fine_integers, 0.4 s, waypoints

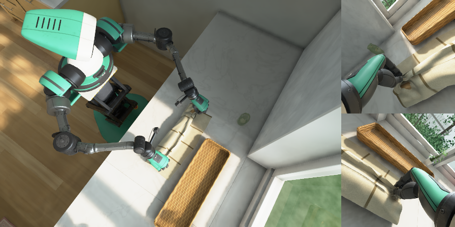R 674 -200 973, -1 0 -100, 100 0 -1, 0, tips 15 40 125, 20 53 126, 4 50 125, -12 47 121, -28 49 109. L 688 137 975, 0 -1 -100, -100 -1 0, 0, tips 13 -37 125, 18 -50 125, 4 -49 126, -13 -47 122, -28 -49 109. Base. Camera 815 -299 2082, -22 29 -93, 83 55 -2
67358,-19980,97328,-22171,-22139,41,0,1460,3954,12510,2028,5275,12628,380,5024,12504,-1247,4691,12148,-2800,4937,10936,68793,13675,97453,22276,-22052,157,0,1265,-3661,12460,1755,-5018,12532,359,-4862,12579,-1268,-4682,12182,-2800,-4934,10942,0,0,0

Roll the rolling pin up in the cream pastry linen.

67982,-20004,96588,-22228,-22163,-40,0,1759,6444,11499,1950,3712,12040,437,4542,12265,-1245,4758,12145,-2782,4963,10935,69476,13717,96804,22358,-22135,206,0,1771,-5963,11585,1938,-3608,11962,466,-4253,12253,-1264,-4761,12175,-2794,-4930,10943,1,0,0
